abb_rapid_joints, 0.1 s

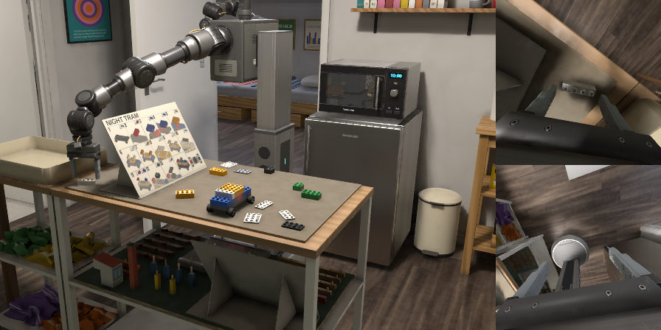R joints 118 35 -99 132 -80 22 -172, 404 -215 351, 0 0 -100, 0 -100 0, 110. L joints 51 71 -123 22 -32 51 7, 231 866 46, 0 0 -100, 92 38 0, 79. Torso joints 823. Base. Camera -1182 2128 637, 47 -83 -29, -87 -50 0
T_ROB_R: MoveAbsJ [117.9,34.9,-98.6,132.3,-80.0,21.9,-172.3], vmax, fine, tool0;
T_ROB_R: g_MoveTo 110.0;
T_ROB_L: MoveAbsJ [51.1,71.2,-123.0,22.1,-31.8,51.3,7.4], vmax, fine, tool0;
T_ROB_L: g_MoveTo 78.6;
Set_torso [822.8];
Set_base [0.0,0.0,0.0];

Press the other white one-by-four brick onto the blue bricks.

T_ROB_L: MoveAbsJ [46.2,69.0,-122.3,18.5,-26.7,53.7,11.9], vmax, fine, tool0;
Set_base [0.2,0.0,0.0];
